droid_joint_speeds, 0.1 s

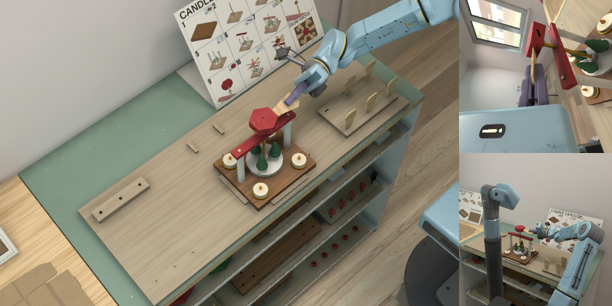R joints 11 43 51 97 59 58 98, 527 378 222, -13 99 -9, 50 -2 -87, 2. Torso joints 451. Base. Camera -96 1037 1400, 43 -33 -84, -66 -75 -5

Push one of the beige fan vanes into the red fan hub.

[0.07, 0.03, 0.07, 0.08, 0.19, -0.08, -0.23, 1.00, 0.000, 0.000, 0.000, 0.00]
